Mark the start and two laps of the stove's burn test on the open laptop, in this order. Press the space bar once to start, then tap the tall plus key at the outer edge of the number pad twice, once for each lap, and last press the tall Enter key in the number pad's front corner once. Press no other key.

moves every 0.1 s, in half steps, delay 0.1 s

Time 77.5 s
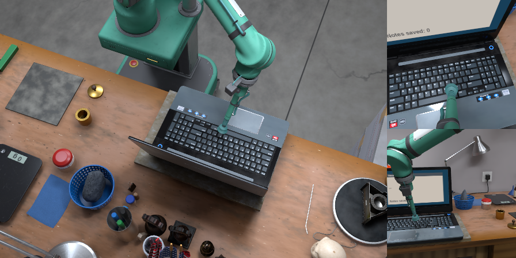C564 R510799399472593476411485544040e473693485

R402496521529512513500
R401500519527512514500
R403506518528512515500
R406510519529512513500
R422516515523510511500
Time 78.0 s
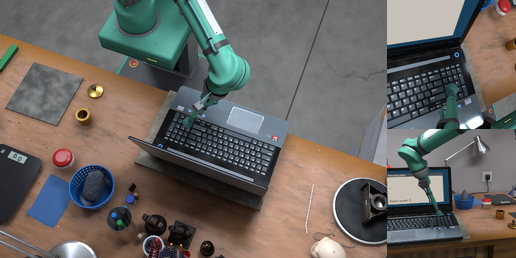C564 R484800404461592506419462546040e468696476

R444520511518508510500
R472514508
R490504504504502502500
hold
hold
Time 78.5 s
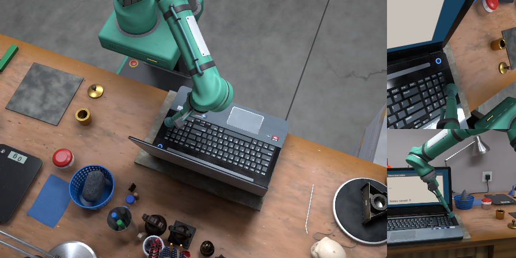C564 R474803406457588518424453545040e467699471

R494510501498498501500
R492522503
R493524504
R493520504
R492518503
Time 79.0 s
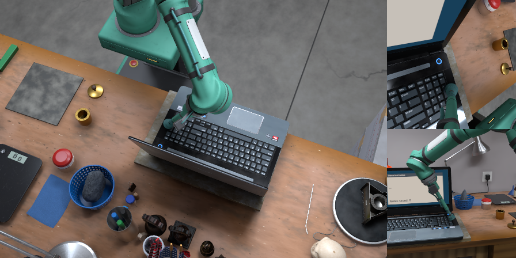C564 R473808406456588518424453545040e467699471

R492514503
R497502502
R503488501
R504482500
R503484498
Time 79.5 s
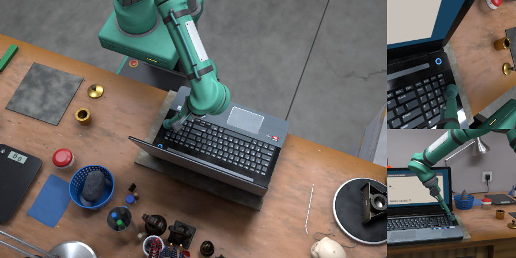C564 R473808407456588518424453545040e467699471

R500496500
R497508502
R493516504
R492516503
R497502502
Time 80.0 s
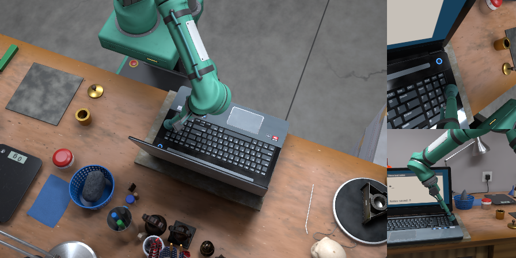C564 R472810407456588518424453545040e467700470

R502488499
R504482500
R506480501
R513478520
R520478539
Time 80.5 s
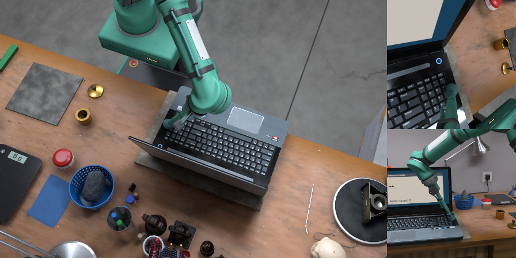C564 R474807407456588518424453545040e467698472

R515492543
R507510534
R498520520500500500500
R494520509
R494518501
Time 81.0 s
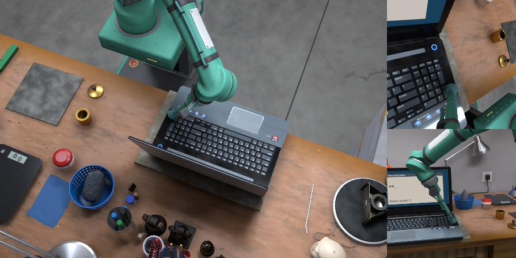C564 R476808415456588517424453545040e468696476

R494516501
R497502502
R501488502
R503482498
R503482498
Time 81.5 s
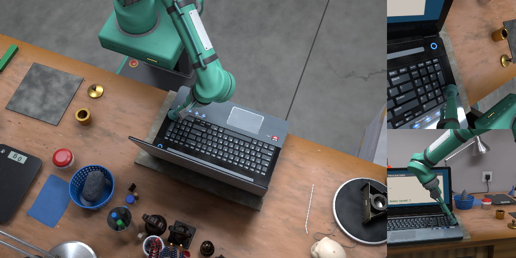C564 R476808415456588517424453545040e467696476

hold
R500494500
hold
hold
R509466506490498492500
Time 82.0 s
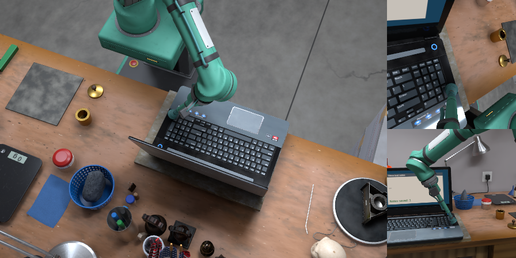C564 R477807415456588517424453545040e468696477

R520436513481494484500
R534426521476492480500
R545434524476492480500
R556440526476492480500
R560444529477492481500
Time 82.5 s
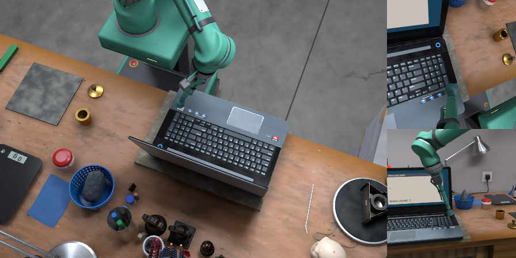C564 R486791419470595497415475547040e458684499

R564450531478492480500
R561454530477492479500
R552460527479494482500
R540470520484494486500
R522484510
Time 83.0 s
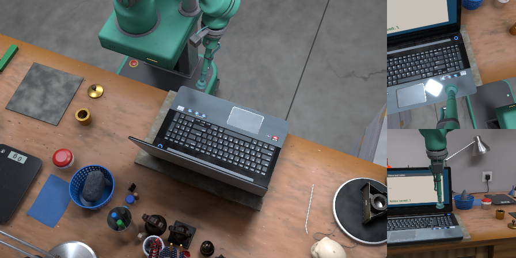C564 R502779427487596474410499543040e449679515

R507494503
hold
hold
hold
hold
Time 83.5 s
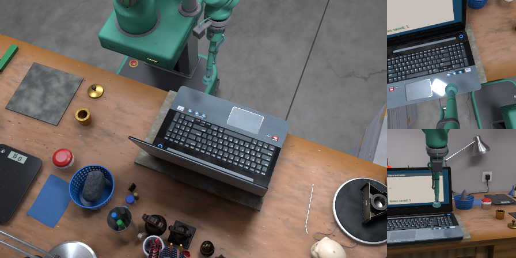C564 R504778428489596473409501542040e449679516

R498500501
hold
hold
R497500499
hold
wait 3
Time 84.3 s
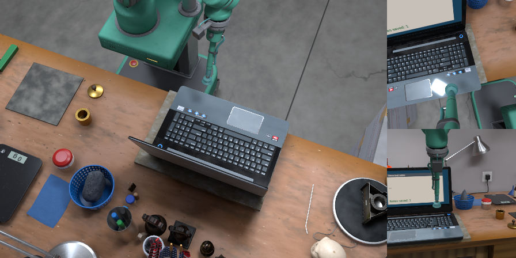C564 R504778427489596473409501542040e449679516

hold
hold
hold
hold
hold
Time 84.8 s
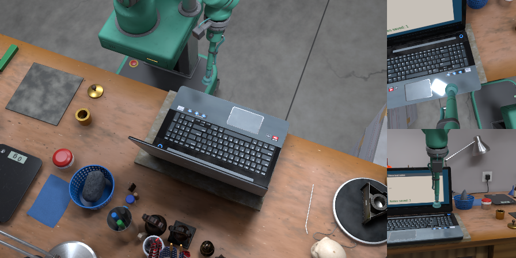C564 R504778427489596473409501542040e449679516

done
